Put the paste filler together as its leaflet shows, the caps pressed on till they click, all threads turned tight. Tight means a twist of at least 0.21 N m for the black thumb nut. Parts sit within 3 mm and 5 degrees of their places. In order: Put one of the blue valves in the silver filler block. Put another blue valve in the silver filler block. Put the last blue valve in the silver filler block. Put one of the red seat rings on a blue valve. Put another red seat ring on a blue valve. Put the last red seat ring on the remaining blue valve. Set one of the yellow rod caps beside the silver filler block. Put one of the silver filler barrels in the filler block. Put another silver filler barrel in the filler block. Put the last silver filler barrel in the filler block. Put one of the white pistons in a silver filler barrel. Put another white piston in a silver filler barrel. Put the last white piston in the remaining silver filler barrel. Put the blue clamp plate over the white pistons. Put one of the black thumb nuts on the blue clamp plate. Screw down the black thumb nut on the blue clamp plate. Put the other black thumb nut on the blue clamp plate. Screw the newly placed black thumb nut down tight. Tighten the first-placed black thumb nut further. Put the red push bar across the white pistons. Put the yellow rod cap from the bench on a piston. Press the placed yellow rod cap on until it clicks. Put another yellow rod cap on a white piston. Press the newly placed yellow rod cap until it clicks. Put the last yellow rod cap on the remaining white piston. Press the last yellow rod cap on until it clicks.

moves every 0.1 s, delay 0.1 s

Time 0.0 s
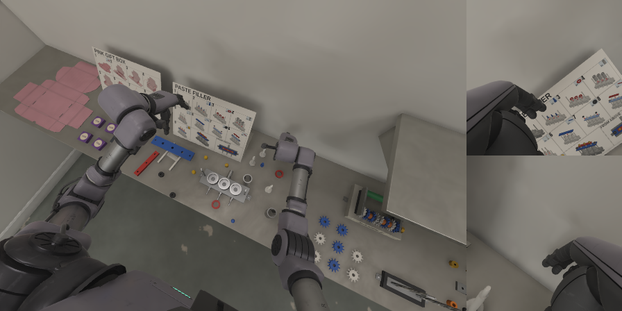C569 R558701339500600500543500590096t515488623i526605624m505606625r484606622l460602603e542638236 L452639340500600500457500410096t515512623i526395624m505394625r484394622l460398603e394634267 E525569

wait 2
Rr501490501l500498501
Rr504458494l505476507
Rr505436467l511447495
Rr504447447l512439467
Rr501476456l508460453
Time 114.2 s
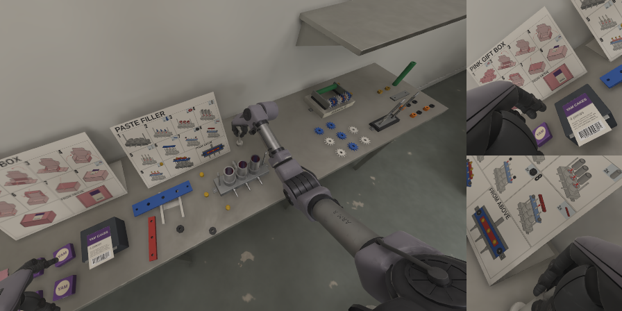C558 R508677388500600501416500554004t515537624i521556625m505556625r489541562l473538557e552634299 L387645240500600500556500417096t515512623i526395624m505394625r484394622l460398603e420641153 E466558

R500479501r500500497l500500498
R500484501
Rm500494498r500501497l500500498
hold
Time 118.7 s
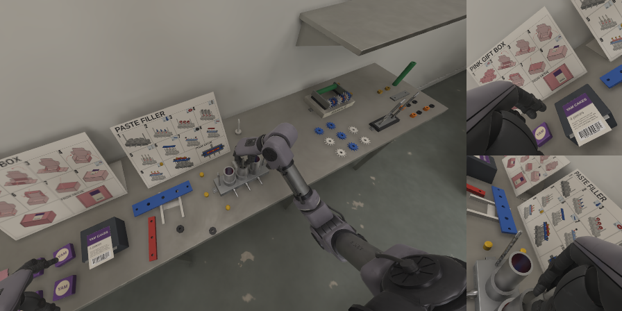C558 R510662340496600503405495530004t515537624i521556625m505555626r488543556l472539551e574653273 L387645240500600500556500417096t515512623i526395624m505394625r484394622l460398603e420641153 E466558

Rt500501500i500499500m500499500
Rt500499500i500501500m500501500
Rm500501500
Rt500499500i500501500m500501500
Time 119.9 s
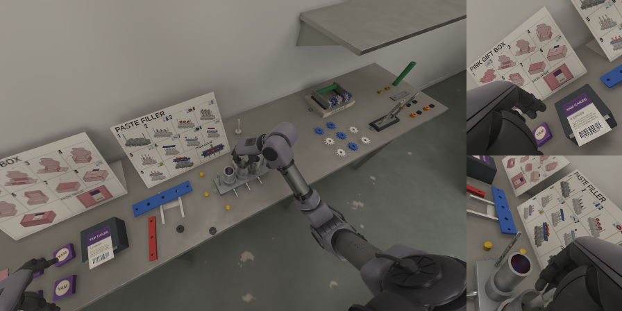C558 R510659340496600503405495530022t514528624i522565625m505565625r489540565l473537559e574652274 L387645240500600500556500417096t515512623i526395624m505394625r484394622l460398603e420641153 E466558

R500466501
R509466510l500500501
R524476527500499499500
R537490541499498499500
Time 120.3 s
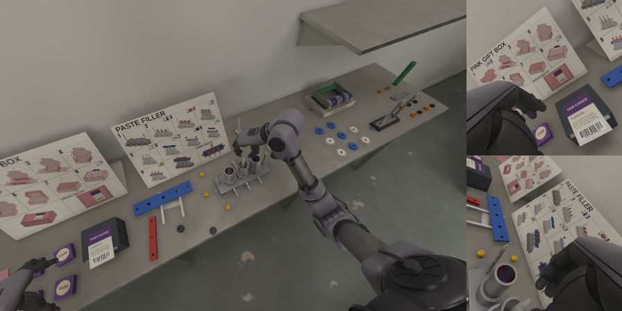C558 R517647347497600503404496529023t514528624i522566625m505566625r489541566l473537560e580645284 L387645240500600500556500417096t515512623i526395624m505394625r484394622l460398603e421641153 E466558

R542500547498497499500
R542507547499497499500
R541513546499497499500
R539517543500498499500
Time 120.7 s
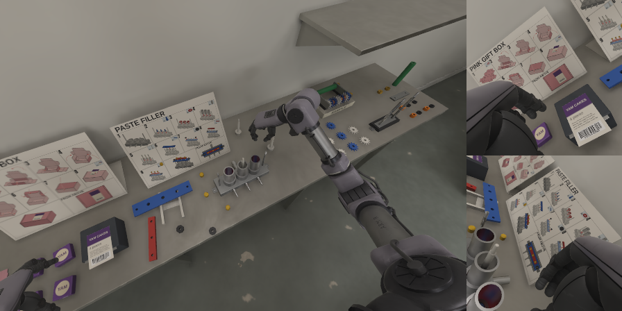C558 R532650364498600501403498525023t514528624i522566625m505566625r489541566l473537560e594632295 L387645240500600500556500417096t515512623i526395624m505394625r484394622l460398603e420641153 E466558

R536520540500498499500
R529521532500498499500
R522523526500498499500
R514522517
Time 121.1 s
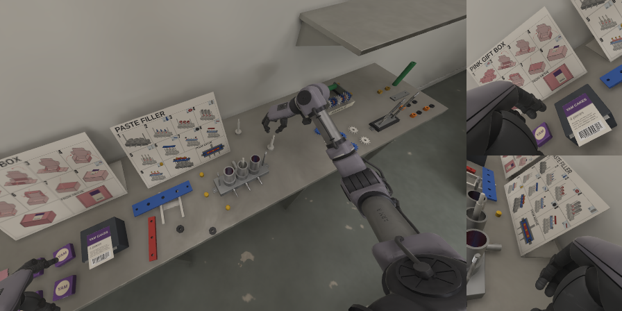C558 R545659379499600500403499522023t514528624i522566625m505566625r489541566l473537560e592627300 L387645240500600500556500417096t515512623i526395624m505394625r484394622l460398603e420641153 E466558

R508519509
R504513504
R501506501
hold
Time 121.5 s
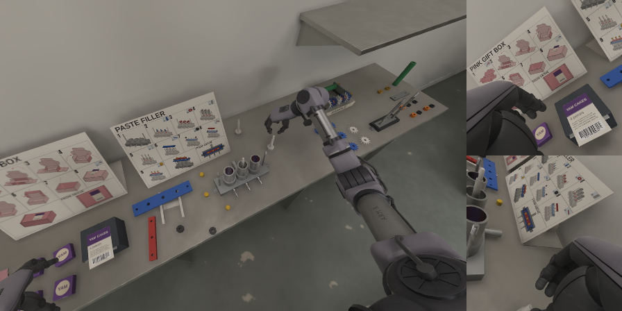C558 R548664381499600500402499522023t514528624i522566625m505566625r489541566l473537560e590627301 L387645240500600500556500417096t515512623i526395624m505394625r484394622l460398603e420641153 E466558

hold
hold
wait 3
R500512499
R500524499
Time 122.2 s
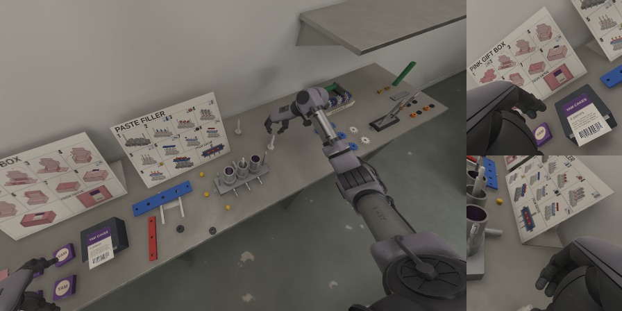C558 R547665381500600501402499522023t514528624i522566625m505566625r489541566l473537560e590628301 L387645240500600500556500417096t515512623i526395624m505394625r484394622l460398603e420641153 E466558

R500528499
R500524500500500499500t501501500i500499500m500498500
R500518501t501504500i500496500m500495500
R500513501500500500500m500495500
